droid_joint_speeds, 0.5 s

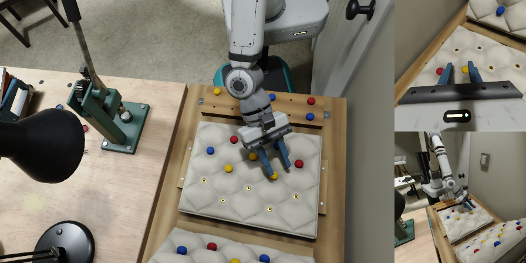R joints 16 28 116 104 26 50, 670 -76 50, 71 24 -67, 31 -95 -1, 34. Torso joints 476. Camera 888 -179 738, -44 -11 -89, 9 98 -16

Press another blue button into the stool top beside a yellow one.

[-0.23, -0.36, 0.55, 0.71, -0.02, -0.58, 0.69, 0.000]
